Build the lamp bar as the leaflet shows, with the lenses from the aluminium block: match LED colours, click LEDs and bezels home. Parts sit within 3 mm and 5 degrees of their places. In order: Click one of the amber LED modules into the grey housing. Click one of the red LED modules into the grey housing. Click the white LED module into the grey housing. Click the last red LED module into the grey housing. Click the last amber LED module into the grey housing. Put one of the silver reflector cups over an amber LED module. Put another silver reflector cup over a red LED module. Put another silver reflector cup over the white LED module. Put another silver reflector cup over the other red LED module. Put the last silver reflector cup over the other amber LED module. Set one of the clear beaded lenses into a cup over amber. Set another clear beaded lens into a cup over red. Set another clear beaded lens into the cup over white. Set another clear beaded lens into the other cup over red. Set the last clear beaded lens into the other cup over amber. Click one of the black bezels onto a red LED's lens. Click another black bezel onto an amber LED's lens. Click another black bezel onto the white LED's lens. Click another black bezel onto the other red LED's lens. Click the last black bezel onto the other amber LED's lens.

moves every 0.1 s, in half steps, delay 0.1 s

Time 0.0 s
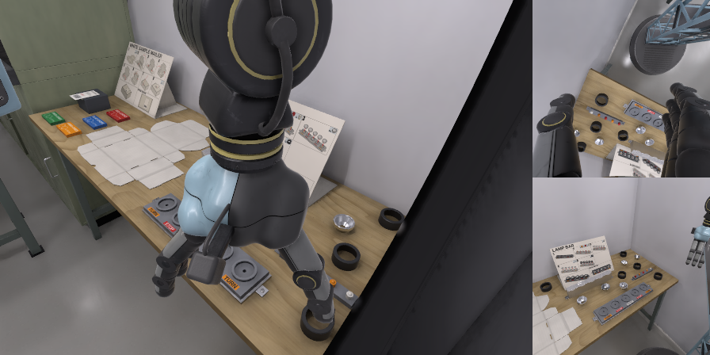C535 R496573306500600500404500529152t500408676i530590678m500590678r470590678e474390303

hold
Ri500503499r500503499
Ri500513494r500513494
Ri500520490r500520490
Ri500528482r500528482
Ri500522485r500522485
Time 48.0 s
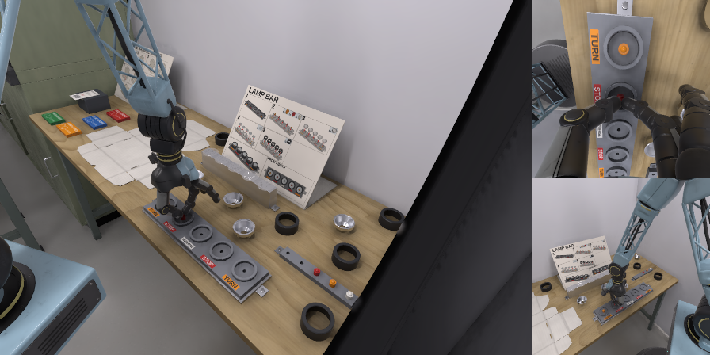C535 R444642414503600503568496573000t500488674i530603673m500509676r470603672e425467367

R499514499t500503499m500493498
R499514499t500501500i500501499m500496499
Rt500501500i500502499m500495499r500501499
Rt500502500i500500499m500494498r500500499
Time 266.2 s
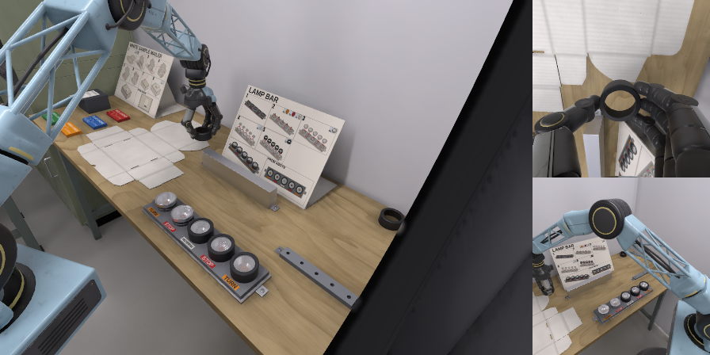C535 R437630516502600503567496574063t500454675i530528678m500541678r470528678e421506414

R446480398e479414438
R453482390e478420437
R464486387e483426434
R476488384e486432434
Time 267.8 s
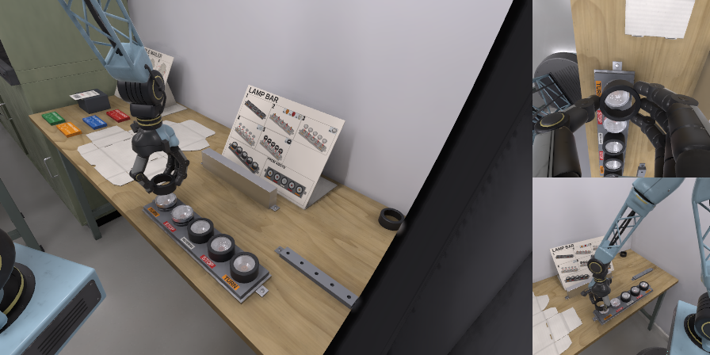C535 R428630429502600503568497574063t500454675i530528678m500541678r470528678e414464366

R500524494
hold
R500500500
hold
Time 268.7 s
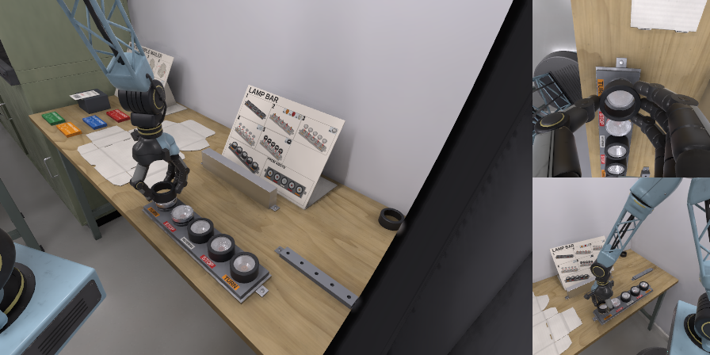C535 R428633429502600502568497574063t500454675i530528678m500541678r470528678e415465368

R501514501
R501518501
R500524500
R501526499
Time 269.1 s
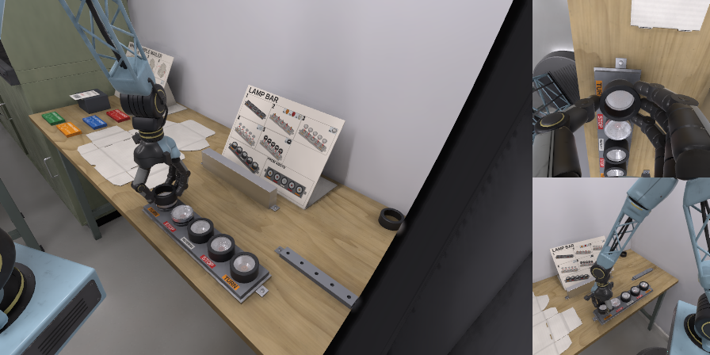C535 R428637429502600502567497574063t500454675i530528678m500541678r470528677e416467372

R500526500
R500522500
R500520500
R500520500
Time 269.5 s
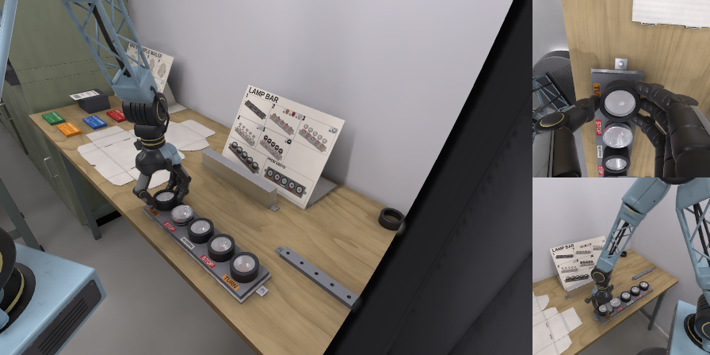C535 R428642429502600502568497574063t500454675i530528678m500541678r470527677e417470376

R500516500
R499518501
hold
hold
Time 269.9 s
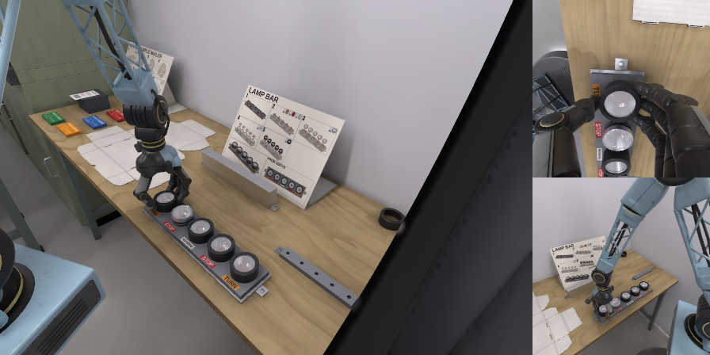C535 R428642429502600502568497574063t500454675i530528678m500540678r470527677e417470377

R499504501
R499488501
R499464501
R501440499
R515434487
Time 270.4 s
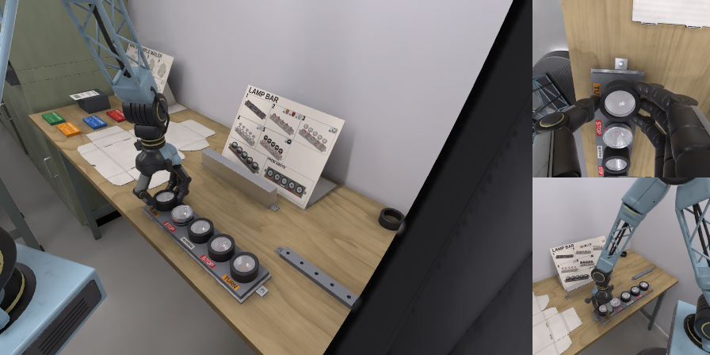C535 R428638429502600502568497574063t500454675i530528678m500541678r470527677e415467371

R532444470
R552464453
R561482443
R560504444
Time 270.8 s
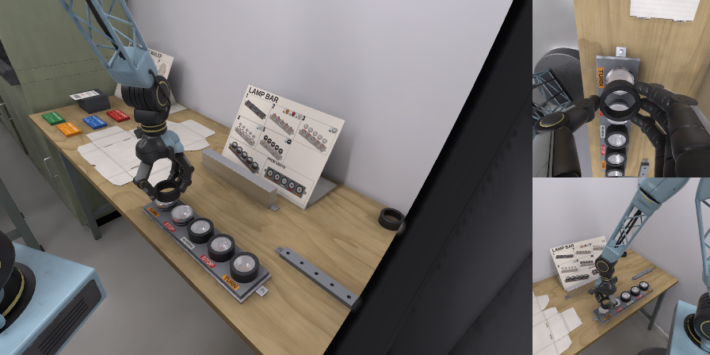C535 R436628422502600502567497574063t500454675i530528678m500541678r470527677e417462359

R550520454
R529526473
R511526489
hold
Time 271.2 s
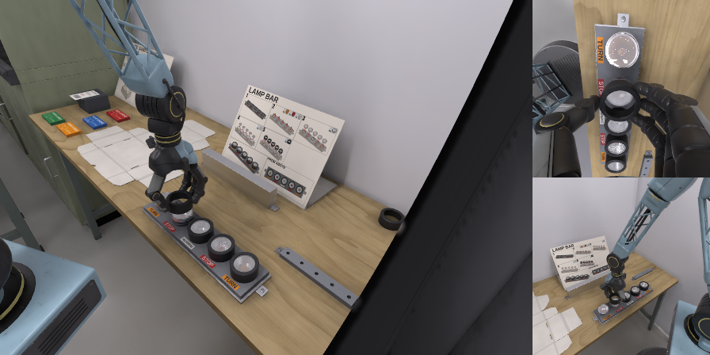C535 R444632414501600502567497574063t500454675i530528678m500541678r470527677e421463359

R499506501
hold
hold
hold
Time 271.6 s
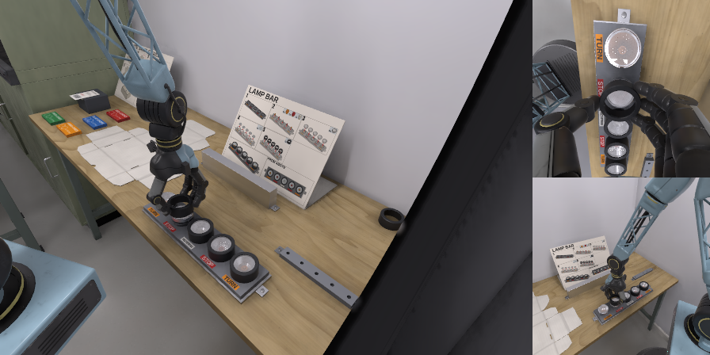C535 R444633414502600502568497574063t500454675i530528678m500541678r470527677e421463360

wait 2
R500502500
R501508501
R501514501
R500520500
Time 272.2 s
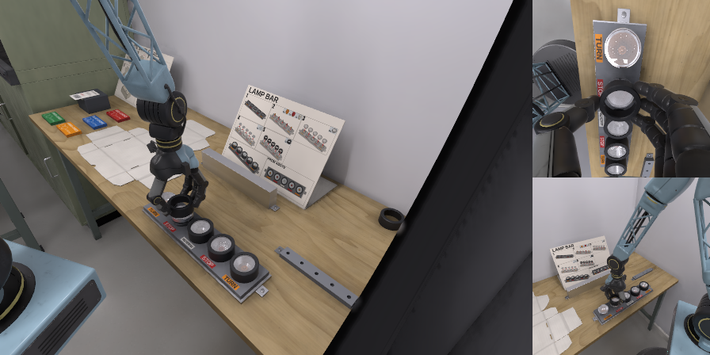C535 R444634414502600502568497574063t500454675i530528678m500541678r470527677e422464362

R499522499
R499524499
R500524500
R500524500
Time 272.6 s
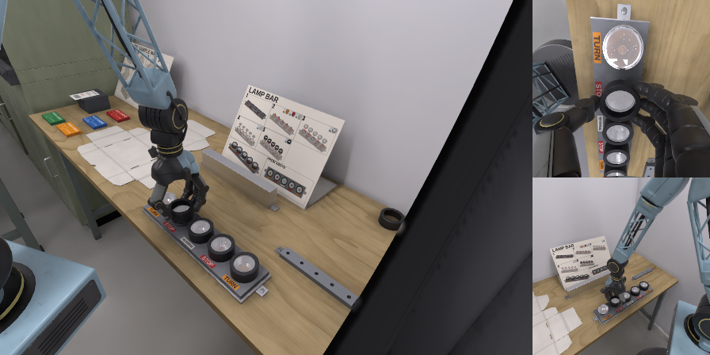C535 R444639414502600502568497574063t500454675i530528678m500541678r470527677e424466366

R500520500
R500520500
R500518500
R500518500
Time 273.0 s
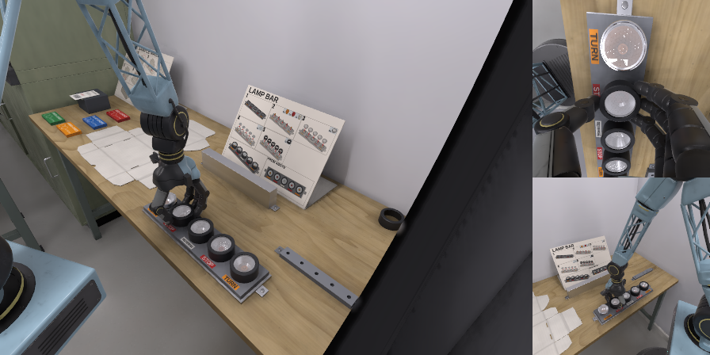C535 R444642414502600502568497574063t500454675i530528678m500540678r470527677e425468369

hold
hold
R499516501
hold
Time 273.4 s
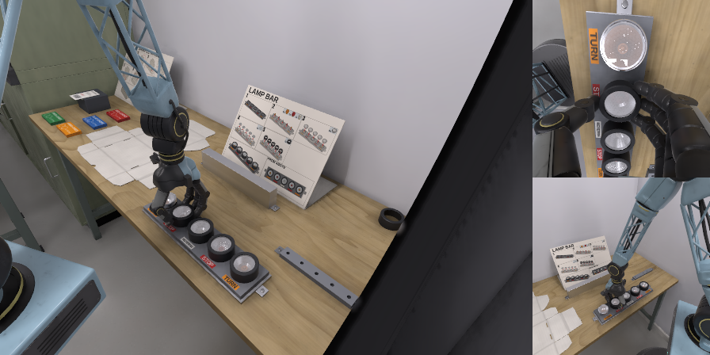C535 R444642414502600502568497574063t500454675i530528678m500540678r470527677e425468369

hold
R499510501t500512499i500494499m500494500r500494499
R499504501t500501500i500499500m500499500r500499500
R499498501t500499500i500501500m500501500r500501500
R499494501
Rt500500499i500501500m500501500r500501500
R499494501t500499500i500501500m500501500r500501500
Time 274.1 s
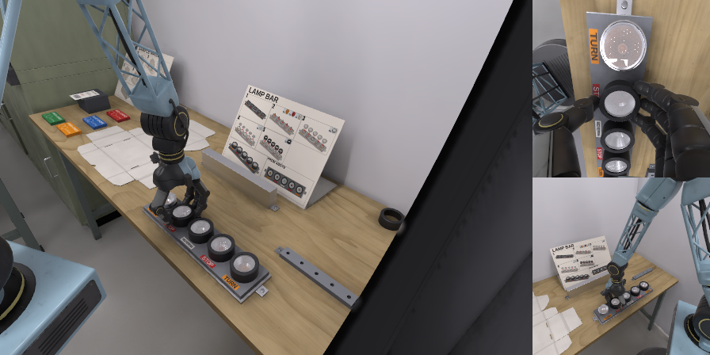C535 R444642414502600502568497574067t500452675i530529678m500542678r470529678e425468368

Rt500496500i500505500m500505500r500505500
Rt500491501i500513500m500508500r500514500
Rt500488500i500518500m500511500r500523499
Rt500488500i500521500m500512500r500523500
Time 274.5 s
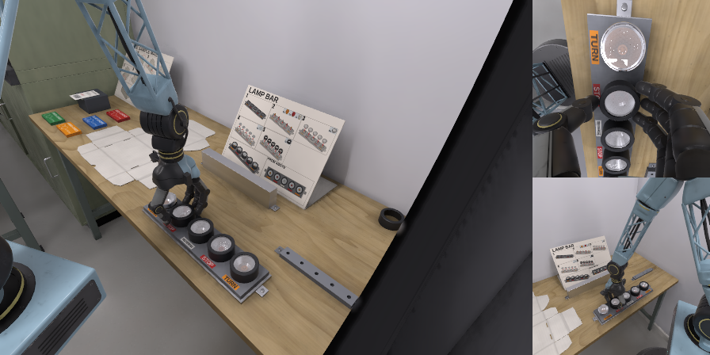C535 R444641414502600502568497574077t500447676i530537678m500547678r470537678e424467367

Rt500491500i500517500m500509500
Rt500496500i500510500m500505500
Rt500499500m500501500r500502500
R501486499t500501500
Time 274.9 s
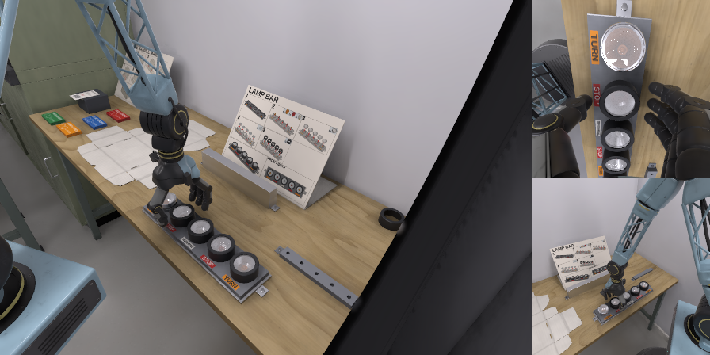C535 R444641414502600502568497574097t500437676i530555678m500557678r470556678e424467367

R501468499t500502500e497484466
R518450501t500503500e498478453
R540446502500498500500t500503500
R571458505500488500500
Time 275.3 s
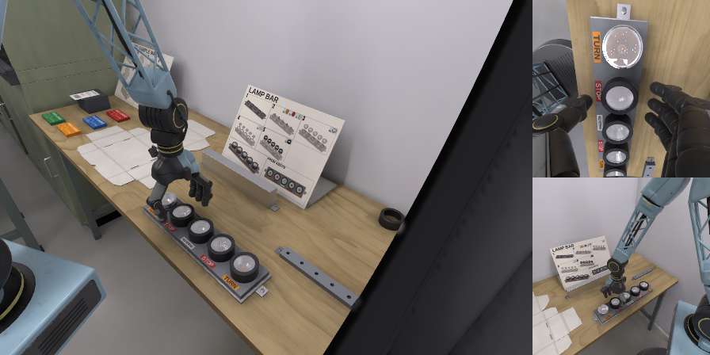C535 R446634414502600502567497574095t500439676i530556678m500557678r470556678e424463359

R595476506500478500500
R613492507499472499500
R618500508500472497500
R618502508500470497500
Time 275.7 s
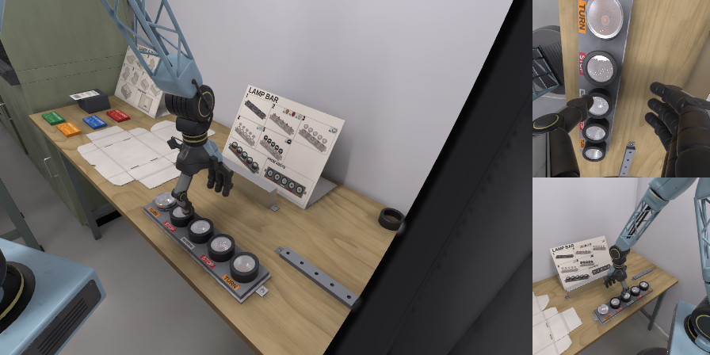C535 R466629415502600502555497583094t500440676i530556678m500557678r470556678e434466357

R620500508500470497500
R620500508500470497500
R618500508501470496500
R617500505501470496500
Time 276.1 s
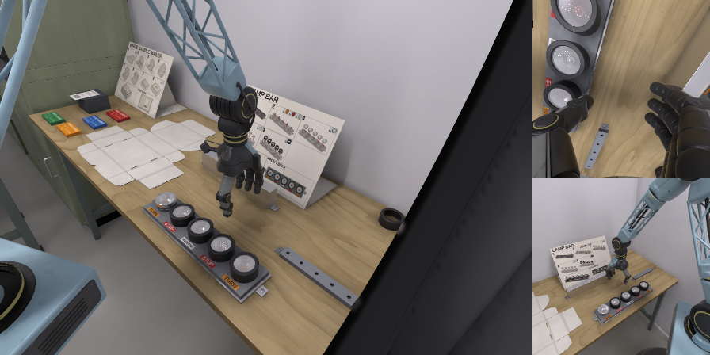C535 R490629417503600502536497593094t500440676i530556678m500557678r470556678e448471356

R619500507501470496500
R620502508500472497500
R619502507500472497500
R619502507501470496500
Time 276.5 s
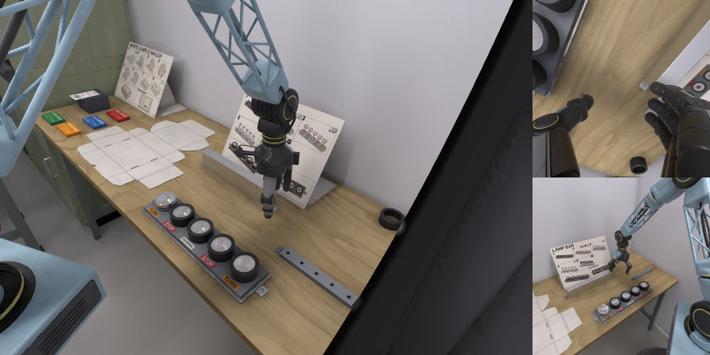C535 R514629418504600503516497599094t500440676i530556678m500557678r470556678e462479354

R619500507501470496500e570546482
R619500507501470496500
R620500508501470496500
R618500508501470496500
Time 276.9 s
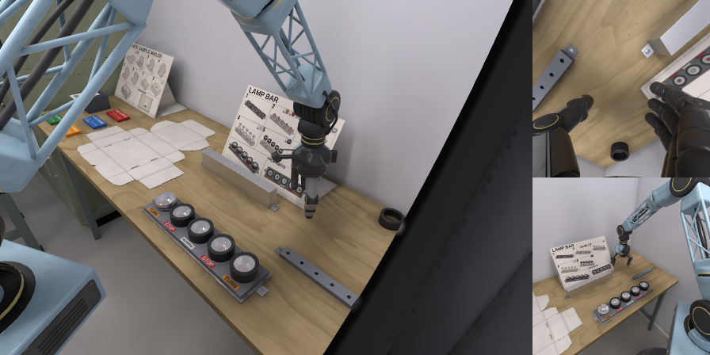C535 R539629419505600504494496600094t500440676i530556678m500557678r470556678e476489351

R618500508500470497500
R619502507500470497500
R619502507501472496500
R618502508501472496500
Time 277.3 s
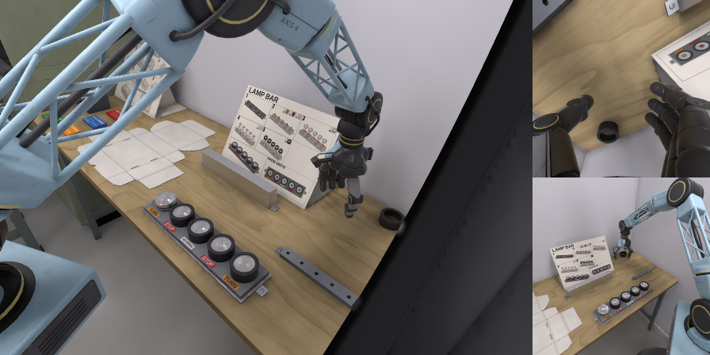C535 R563629420505600505472497596093t500440676i530556678m500557678r470556678e489503349

R618500508501470496500
R616506507501470496500
R610512507501472496500
R593526507501480496500
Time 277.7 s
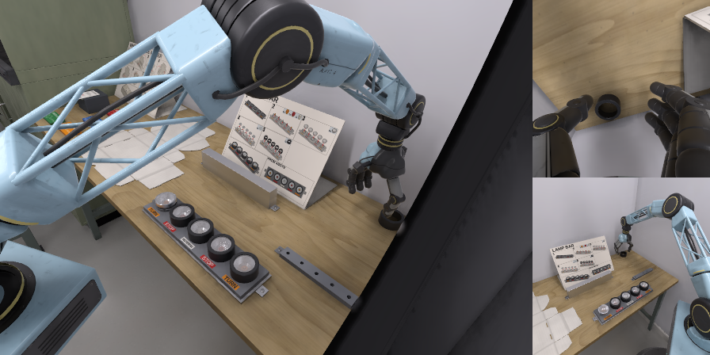C535 R589630422505600507451497587093t500440676i530556678m500557678r470556678e501521351

R575540506500488497500
R545546505
R520540503
R503524503
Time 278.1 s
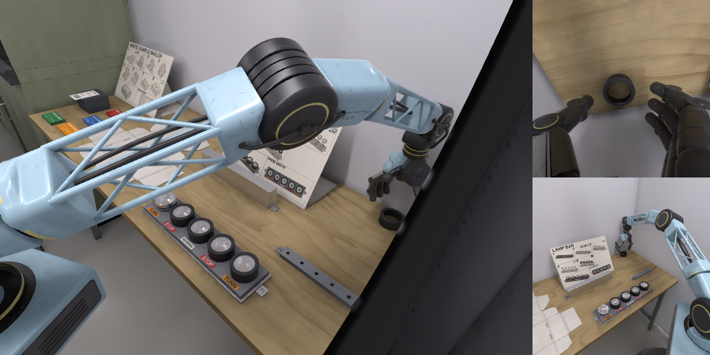C535 R600639423505600507446497584093t500440676i530556678m500557678r470556678e506537354

hold
hold
hold
hold
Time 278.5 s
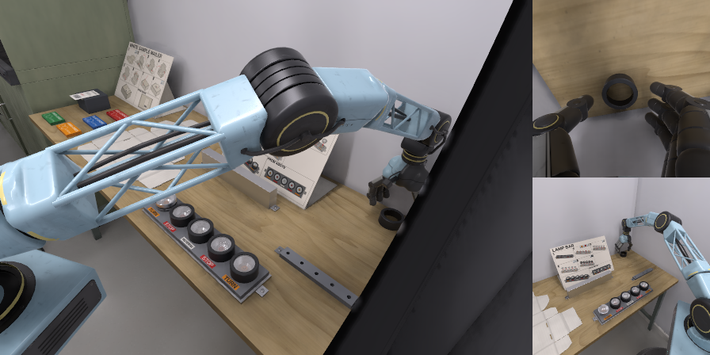C535 R600640423506600507446497584093t500440676i530556678m500557678r470556678e506537355

hold
hold
R497508497t500503500i500498500m500497500r500497500
R499518496t500505500i500495500m500495500r500495500
R499526496m500495500r500495500
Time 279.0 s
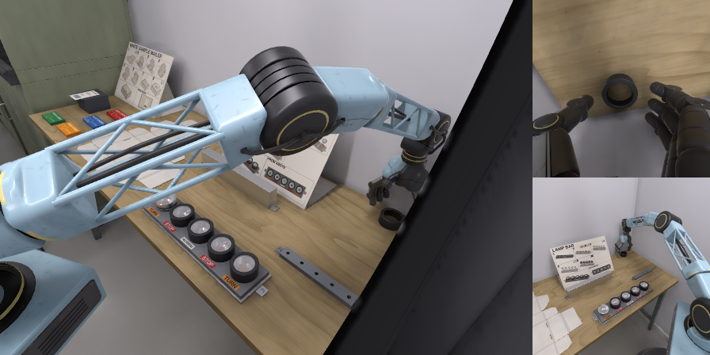C535 R600641422506600507446497584090t500442676i530554678m500555678r470554678e506537354

R499526499t500505500i500495500m500495500r500495500
R497524500t500505500i500495500m500495500r500495500
R499518501t500505500i500495500m500495500r500495500
R500512500t500505500i500495500m500495500r500495500
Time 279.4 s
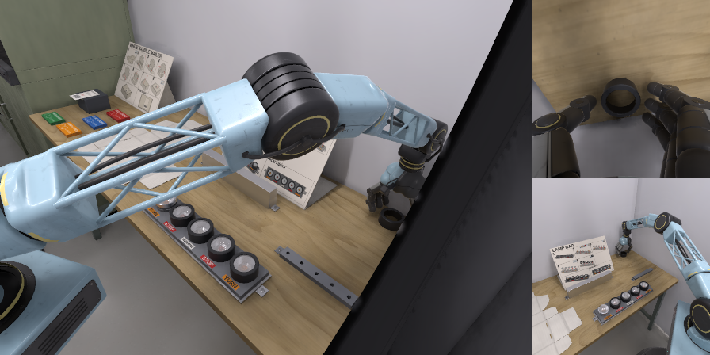C535 R600646422506600507446497584080t500447676i530549678m500550678r470549678e507539355

Rt500505500i500495500m500495500r500495500
Rt500505500i500495500m500495500r500495500
Rt500505500i500495500m500495500r500495500
Rt500505500i500495500m500495500r500495500
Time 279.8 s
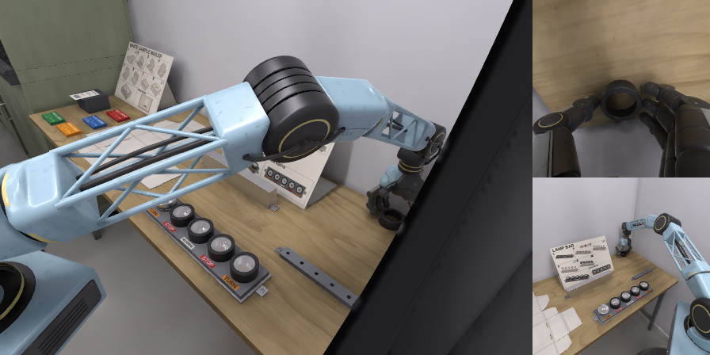C535 R600647422506600507446497584068t500452676i530543678m500544678r470543678e507539355

Rt500505500i500495500m500495500r500495500
Rt500499500i500495500m500501500r500495500
Rt500499500i500494500r500495500
Ri500494500r500495500
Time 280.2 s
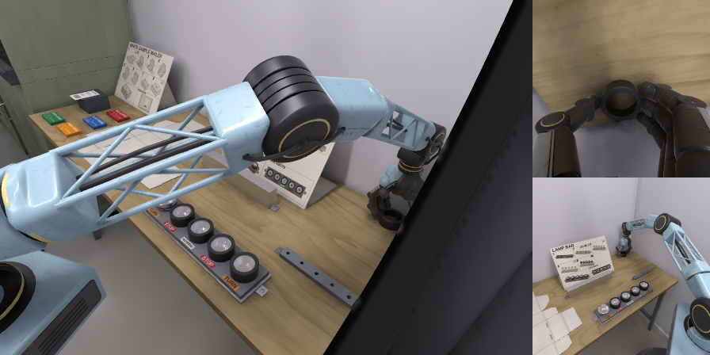C535 R600647422506600507446497584067t500453676i530538678m500544678r470539678e507539355

Ri500494500r500495500
Ri500494500r500495500
Ri500494500r500495500
Ri500494500r500495500
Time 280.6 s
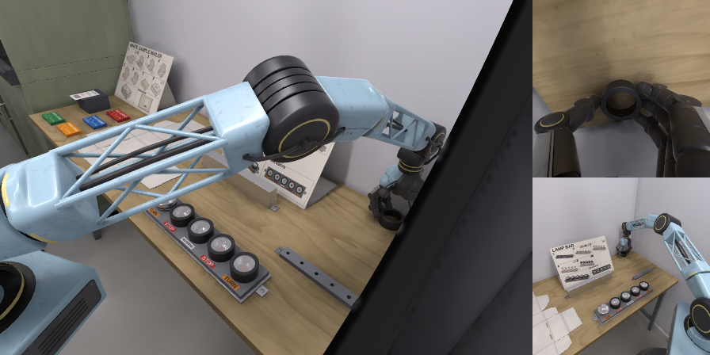C535 R600647422506600507446497584068t500453676i530532678m500544678r470533678e507539355

Ri500499500r500495500
Rt500505500i500498499m500498500r500499500
Rt500515498i500494498m500493499r500496499
Rt500523495i500489496m500489498r500491497
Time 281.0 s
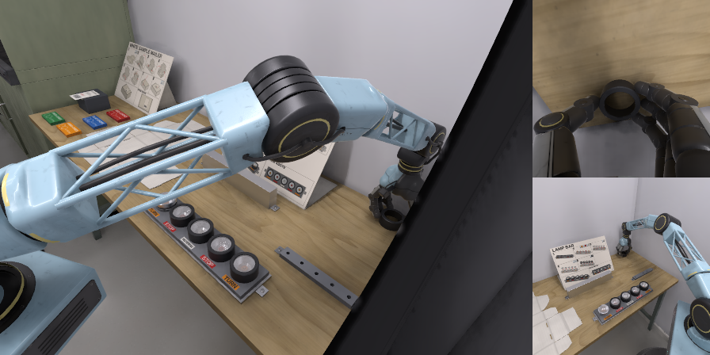C535 R600647422506600507446497584068t500453676i530529678m500544678r470531678e507539355

Rt500525494i500487496m500488498r500488496
Ri500485496m500487498r500486496
Rt500524495
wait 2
R500482500
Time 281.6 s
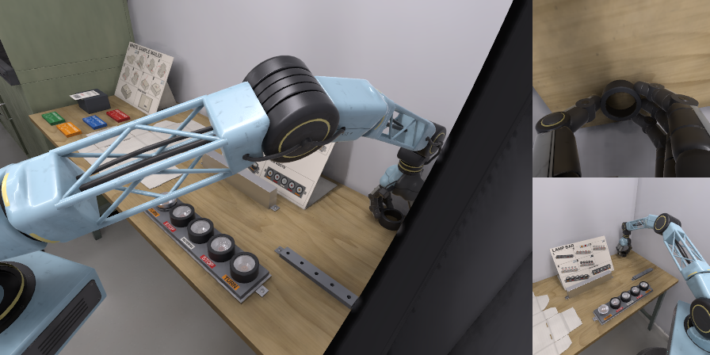C535 R600647422506600507446497584063t500456675i530529678m500542678r470530678e507539355

R494464500
R473448496500502500500e487446479
R446450492500506500500
R419458488500512500500
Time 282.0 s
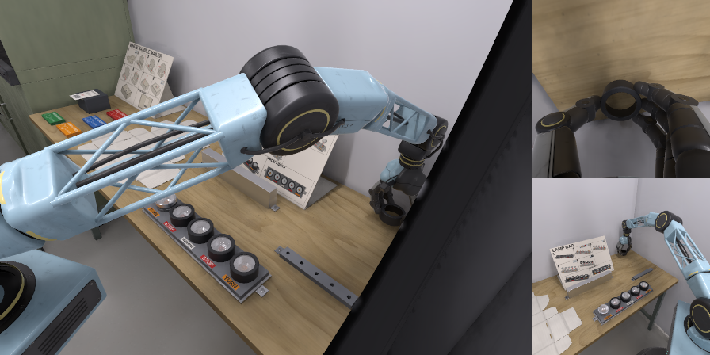C535 R596640422506600507447497585063t500456675i530529678m500542678r470530678e504529351

R401470487500520500500
R389482485500524500500
R387486482499526501500
R384488482500524503500
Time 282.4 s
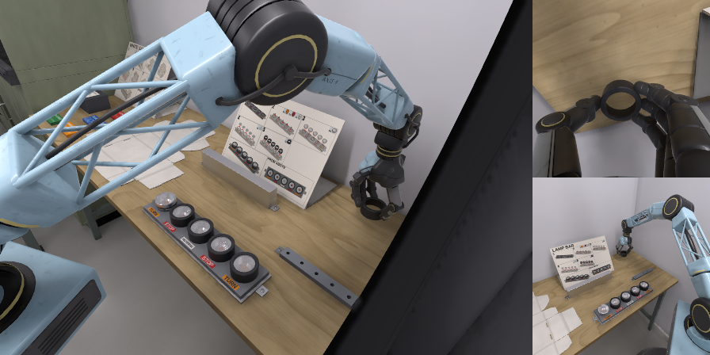C535 R577635419508599506459498591063t500456675i530529678m500542678r470530678e493508348

R385488483500524503500
R387488485500526503500
R387488485499526501500
R385488483499526501500
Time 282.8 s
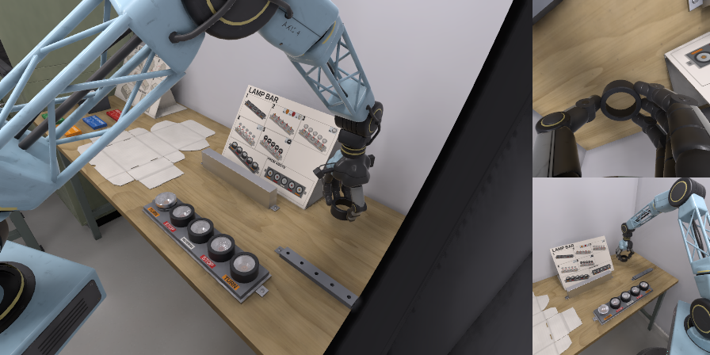C535 R551632415509599505479497598063t500456675i530529678m500542678r470530678e480492348

R385488483499524501500
R385488483499524504500
R388490483499526504500
R387488485499526501500
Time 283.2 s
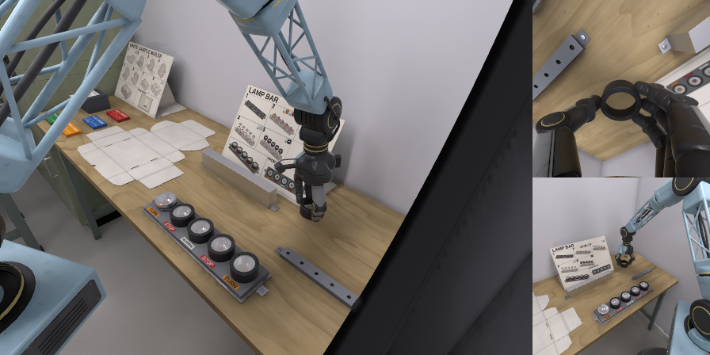C535 R530630412509600504495497600063t500456675i530529678m500542678r470530678e465480350

R387488485499524501500
R384488485499524501500e429458501
R387490485499526501500
R385490489499526501500
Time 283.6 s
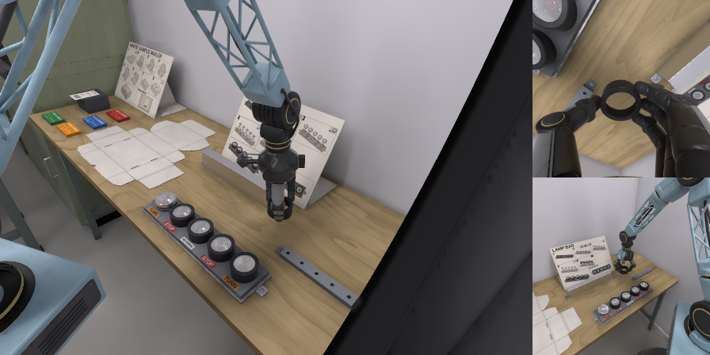C535 R507628409510600502513497599063t500456675i530529678m500542678r470530678e450470351

R385490495499526501500
R385492500499524501500
R387492507499524501500
R386494514499524501500
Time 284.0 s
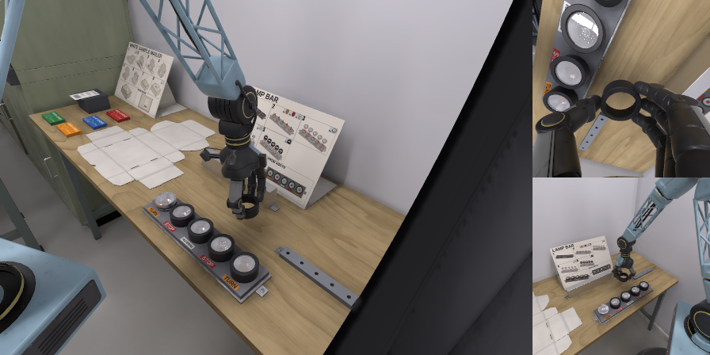C535 R484626408510600500530497595063t500456675i530529678m500542678r470530678e435464353

R387494521499526501500
R390496530499526501500
R392498537500526503500
R393500544500524503500
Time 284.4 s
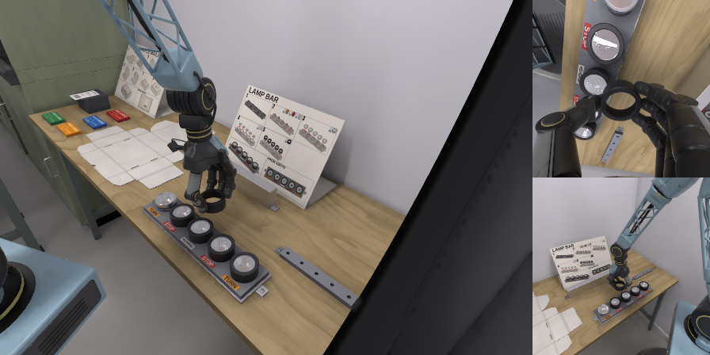C535 R461625413510600498547497588063t500456675i530529678m500542678r470530678e422462356

R395500545500524500500
R399502547500524500500e465504530
R403506545500524500500
R417518539500518503500
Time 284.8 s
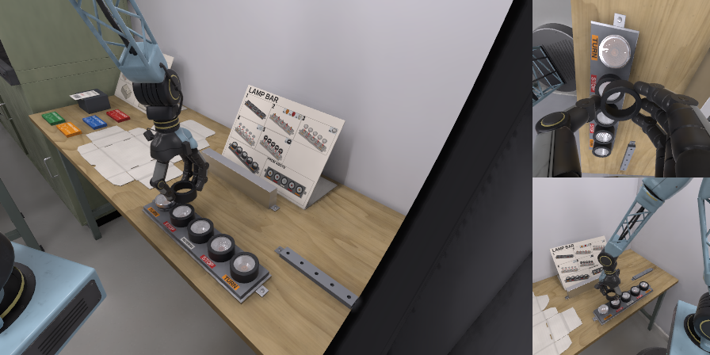C535 R438626424509599496564497577063t500456675i530529678m500542678r470530678e414462362

R431528534500510503500
R458534520
R483532509
R497520500
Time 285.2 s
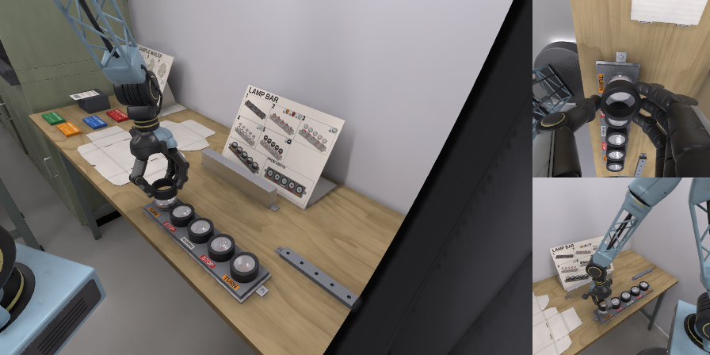C535 R428631429509600496567498574063t500456675i530529678m500542678r470530678e412466371

hold
hold
hold
hold
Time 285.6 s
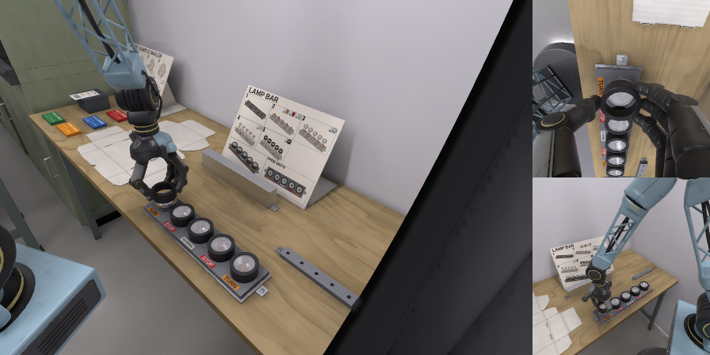C535 R428633429508600496567498574063t500456675i530529678m500542678r470530678e412466371

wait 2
R500504500
R500508500
R500514500
R500518500
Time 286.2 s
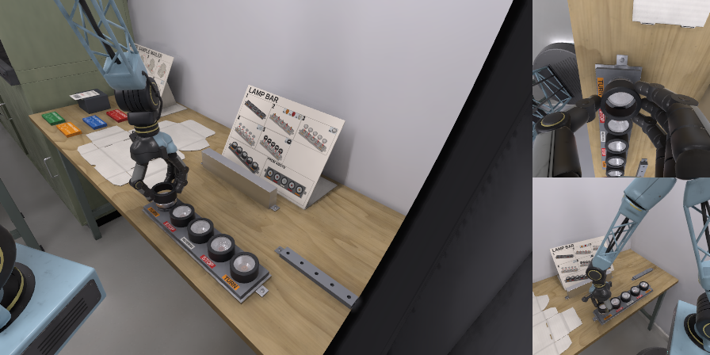C535 R428634429508600496567498574063t500456675i530529678m500542678r470530678e412467372

R500524500
R500526500
R500524500
R500522500
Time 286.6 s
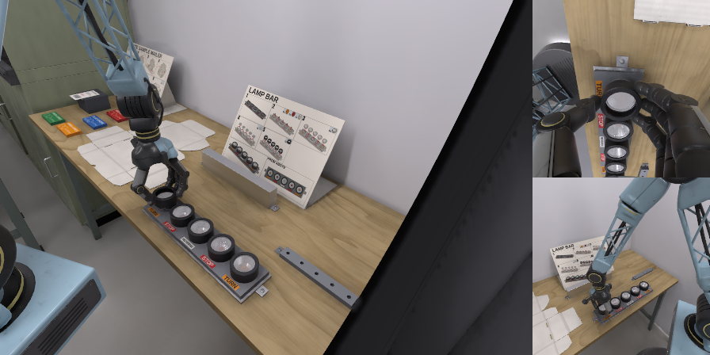C535 R428639429508600496567498574063t500456675i530529678m500542678r470530678e413469377

R500520500
R500520500
R500516500
R500520500
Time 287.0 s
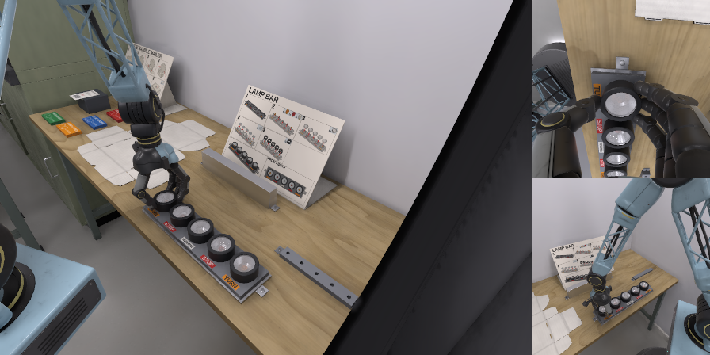C535 R428642429508600496567497574063t500455675i530528678m500542678r470530677e413471379

R500520500500500500500
hold
hold
R500512500t500518497i500490498m500491499r500491498
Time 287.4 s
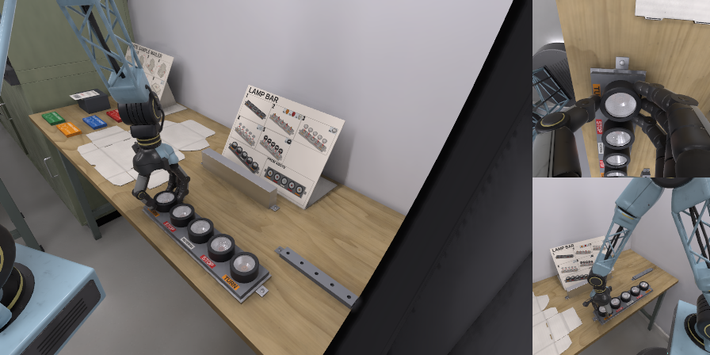C535 R428642429508600496567497574063t500455675i530528678m500542677r470530677e413471379

R500504500t500506500i500497500m500497500r500497500
R499500501t500499500i500501500m500501500r500501500
R499496501
Rm500501500r500501500
R500496500t500500499i500501500
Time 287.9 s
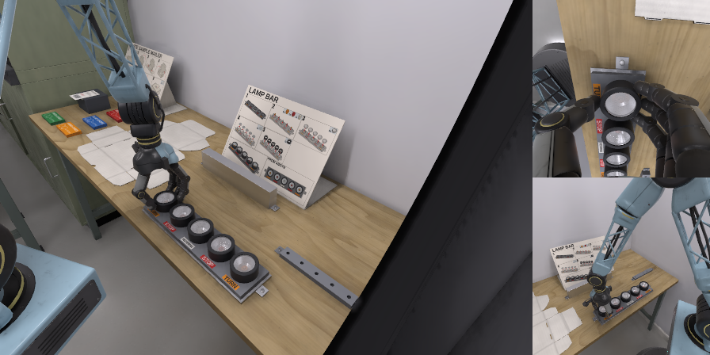C535 R428642429508600496567497574067t500453676i530530678m500543678r470532678e413471379

Rt500498500i500503500m500503500r500503500
Rt500494500i500510500m500507500r500509500
Rt500489500i500519499m500510500r500519499
Rt500488500i500521500m500511500r500520500
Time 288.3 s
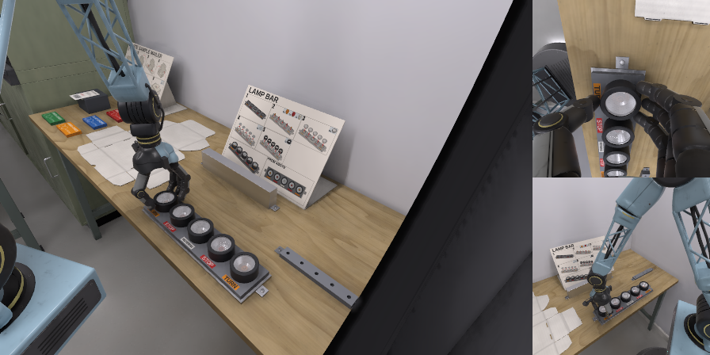C535 R428641429508600496567497574077t500448675i530538678m500549678r470540678e413470378

Rt500488500i500518500m500511500r500517500
Rt500493500m500507500
Rt500497500m500503500
R500492500t500498500i500504500m500502500r500503500
